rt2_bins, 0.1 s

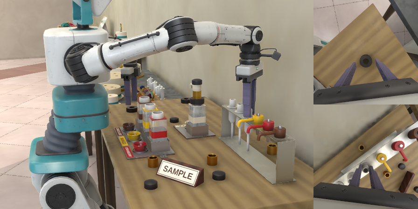R 589 -253 968, 1 0 -100, -71 -70 0, 27. L 300 420 874, 0 0 -100, 51 86 0, 76. Base. Camera -25 -1520 1364, 22 94 -25, 97 -23 -3

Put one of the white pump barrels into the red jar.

0 128 128 128 128 128 128 255 128 128 128 128 128 128 104 128 128 128
